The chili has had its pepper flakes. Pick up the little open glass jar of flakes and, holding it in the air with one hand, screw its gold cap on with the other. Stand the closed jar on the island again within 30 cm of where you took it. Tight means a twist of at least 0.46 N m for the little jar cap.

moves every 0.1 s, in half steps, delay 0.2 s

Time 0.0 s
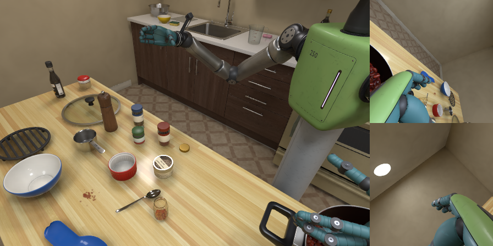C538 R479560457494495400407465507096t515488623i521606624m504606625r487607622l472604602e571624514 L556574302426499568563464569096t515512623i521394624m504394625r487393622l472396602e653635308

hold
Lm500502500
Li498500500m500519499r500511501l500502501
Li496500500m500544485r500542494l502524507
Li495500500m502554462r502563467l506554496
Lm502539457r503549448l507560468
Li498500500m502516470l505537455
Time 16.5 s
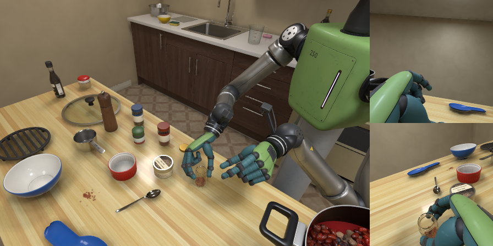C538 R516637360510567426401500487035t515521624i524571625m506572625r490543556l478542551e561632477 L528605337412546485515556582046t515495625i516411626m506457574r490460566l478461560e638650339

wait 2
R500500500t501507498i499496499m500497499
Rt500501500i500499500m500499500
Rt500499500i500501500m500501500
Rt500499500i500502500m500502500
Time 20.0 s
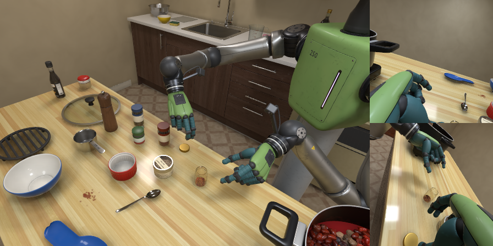C538 R504621397504600497532496405058t515510624i524583625m506583625r490540566l478539559e535590489 L533620350418555514524512596046t515495625i516411626m506457574r490460566l478461560e641650341

L503508507507502497500
hold
hold
R500526497 L482520502t500502500i500498500
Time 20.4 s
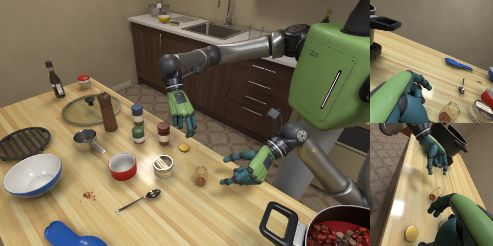C538 R504621399500600500539500408058t515510624i524583625m506583625r490540566l478539559e534589489 L534624353420556522526500596046t515495625i516411626m506457574r490460566l478461560e643651342

R500552497 L462542505t500503500i500497500e491500496
R498568499500502500500 L451552507e482498485
R498568499 L451548507e473494476
R500560497 L456540511e472496485
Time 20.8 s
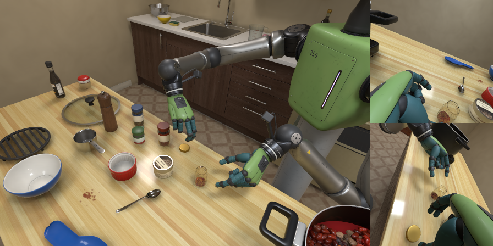C538 R503629398500600500539500408058t515510624i524583625m506583625r490540566l478539559e536594488 L528630354420556522526500596049t515497625i516409626m506457574r490460566l478461560e640650341

R500548500 L461532510
R502528501 L478516507
hold
L500500500
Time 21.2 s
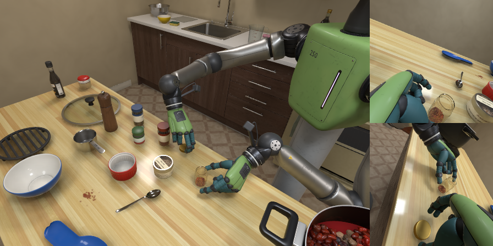C538 R503641398500600501538500408058t515510624i524583625m506583625r490540566l478539559e537598488 L519638355420556522526500596050t515498625i516409626m506457574r490460566l478461560e636650340

hold
Rt500503500i500497500m500497500
R498502499i500498500m500499500
R498504499t500508500i499496500m500496500r500500498l501500499
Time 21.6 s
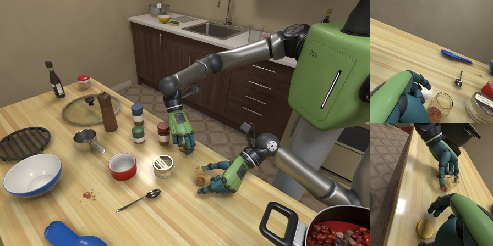C538 R504641398500600500538500408056t515511625i524582625m506583625r490540566l478539559e537598488 L519638356420556522526500596050t515498625i516409626m506457574r490460566l478461560e636650340

R500506500t500501500i500499500m500499500r500500501l501500500
R500508500t500505500i500497500m500496500r500500499l500500499
R500508500t500498500i500501500m500499500r500500501l500500501
R501508498i500501500
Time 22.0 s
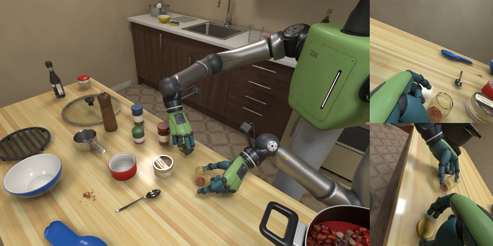C538 R503642398500600500538500408049t515516625i524579625m506580625r490540566l479539559e538599488 L519638356420556522526500596050t515498625i516409626m506457574r490460566l478461560e636650340

R501508498m500501500
R500508500
R500500500
hold
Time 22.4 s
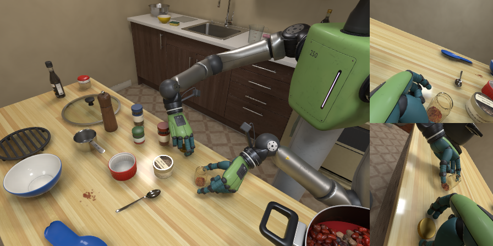C538 R504643398500600500538500408050t515514625i524580625m506579625r490540566l479539560e538599487 L519638356420556522526500596050t515498625i516409626m506457574r490460566l478461560e636650340

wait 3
Rt500499500
Rt500501500i500499500
Rt500506500i500494500m500494500 L496502502
Rt500512500i500488500m500488500 L490506503
Rt500512500i500488500m500488500 L485508504
Rt500511500i500488500m500488500 L484508506e484496491
Rt500503499i500499499m500500499 L487508505t500496500i500504500e485496487
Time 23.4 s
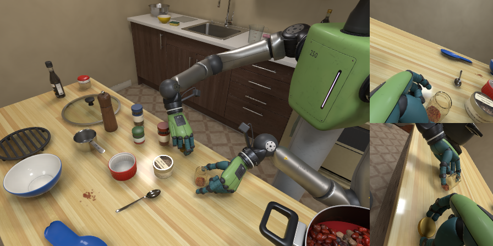C538 R503643398500600501538500408035t515521625i524571626m506570626r490540566l479539560e538599488 L517639356420556522526500596050t515498625i516409626m506457574r490460566l478461560e634650341

Rt501509497i499498498m500499498r500500498l500500498 L490506503e490498493
Rt501515496i499496498m500497497r500500497l501500497 L495504504t500496500i500504500
Ri499494499m500494498r500500497 L497502500
Ri499492499r500500497l501501497 Lt500494500i500507500m500500498r500500499l501500499
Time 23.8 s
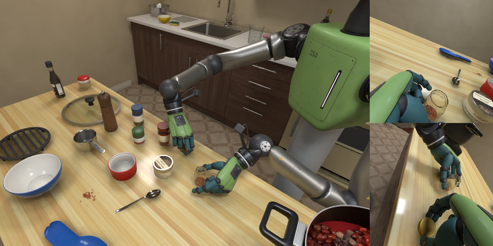C538 R503643398500600501538500408034t515522624i524571625m506571625r490540564l479539558e538599488 L515641357420556522526500596044t515494625i516413626m506456574r490460566l478461560e632650339

Rr500500497 Lt500491500i500509500m500500497r500500497l501500497
Rr500500497l500500498 Lt500488499i500512499m500500497
Rr500500497l500500498 Lt500487499i500512499m500500497r500500497l501500497
Lt501487498i501512498m500500497r500500497l501499498
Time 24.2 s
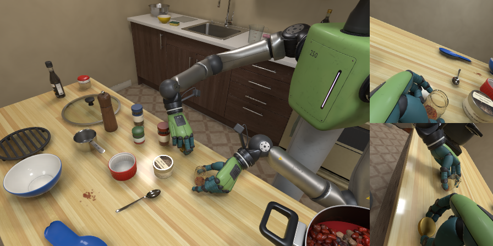C538 R504643398500600500538500408033t515522624i524571626m507570625r490540561l479540555e538599488 L515641357420556522526500596031t515485624i516423625m506456572r490460563l479461557e632650339

Rr500501497l500501498 Lt501488498i501510498m500500497l501499498
Lt501490498i501510498m500500497r500499497l500500498
Lt500490498m500500497l500500498
Rr500501499l500501498 Li501511498m500500497r500499497l500500498
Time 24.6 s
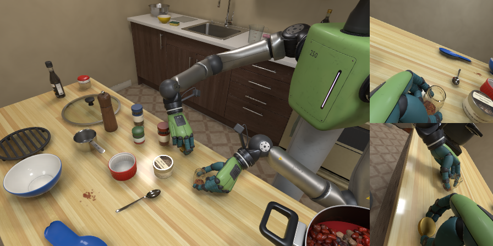C538 R504643398500600500538500408033t515522624i524571626m507570625r490541557l478541552e538599488 L515641357420556522526500596019t516477623i516429624m506456568r490460560l479460554e632650339

Lt500490498m500500497l500499498
Lr500499498l500499498
Rr499501499 Lt501489498i501511498m500499498
Lt501487498i501513498r500499499l500499499
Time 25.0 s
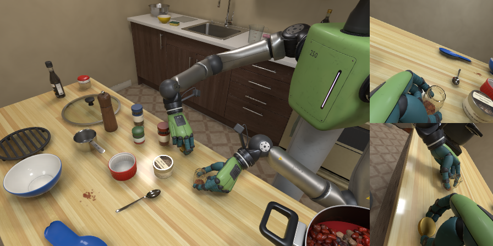C538 R504643398500600500538500408033t515522624i524571626m507570625r490542556l478542551e538599488 L515641357420556522526500596019t515477624i516430625m506456564r490459557l478459552e632650339

Lt502477494i502523493m500499500
Lt503470490i504529489r500499500
Lt502479494i503521493r500499499
Lt501487497i502512497m500500499
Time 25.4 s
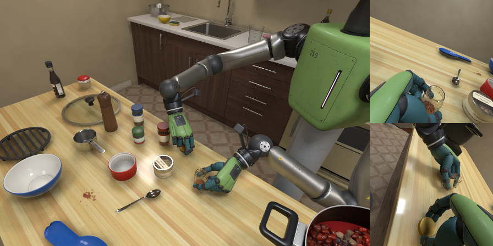C538 R503643398500600500538500408033t515522624i524571626m507570625r490542556l478542551e538599488 L515641357420556522526500596016t515475624i515432625m506455563r490458556l478458551e632650339

hold
hold
Lt501490498i501510498
Lt500497499i500503499
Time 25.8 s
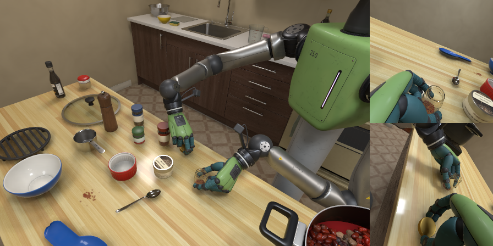C538 R504643398500600500538500408033t515522624i524571626m507570625r490542556l478542551e538599488 L515641357420556522526500596017t515475624i515431625m506455562r490457556l478458551e632650339

Lt500501500i500499500
Lt500501500i500499500
Rt502512497r500501500 Lt500501500i500499500
Lt500502500i500498500
Lt500503500i500497500
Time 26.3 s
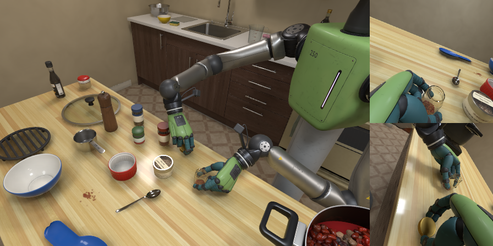C538 R504643398500600500538500408033t515522624i524571626m507570625r490542556l478542551e538599488 L515641357420556522526500596020t515478624i515429625m506455562r490457556l478458551e632650339

hold
Lt500503500m500501505r500502504l501502504
Li500499500m500502507r500501503l500501503
Lt500497500i500501500m500501511r500502509l501502508
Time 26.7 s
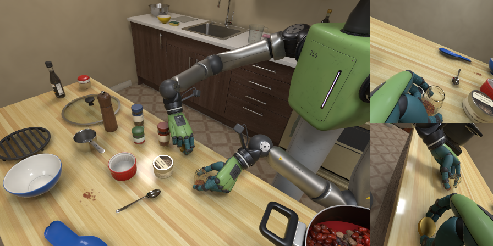C538 R504643398500600500538500408033t516522624i524571626m507570625r490543556l478542551e538599488 L515641357420556522526500596025t515481624i515426625m506456564r490458557l478459552e632650339

Lt500495500i500504500
hold
Lt500501500i500499500
Lt500495499i500505499m500499500l500500499
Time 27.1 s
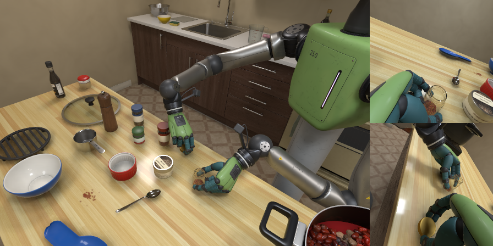C538 R504643398500600500538500408033t516522624i524571626m507570625r490543556l478542551e538599488 L515641357420556522526500596021t515478624i515427625m506457574r490460565l479461559e632650339

Lt501488498i501512498m500500497r500500497l500500497
Lt501484497i502517497
Lt501487498i502513498m500500497r500500497l501500497
Lt501492499i501508499m500500497r500500497
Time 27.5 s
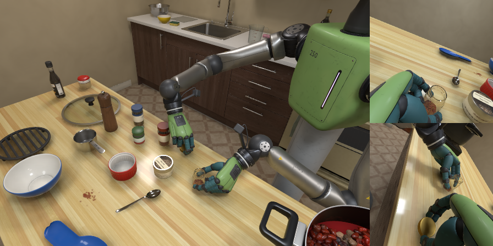C538 R504643398500600500538500408033t516522624i524571626m507570625r490543556l478542551e538599488 L515641357420556522526500596019t515477624i515429625m506457571r490460563l479461557e632650339

Lt500494499i500506499m500500497l501499498
Lm500500497r500500497l500500498
Lm500500497l500500498
Lt501489498i501512498m500500497r500499498l500499498
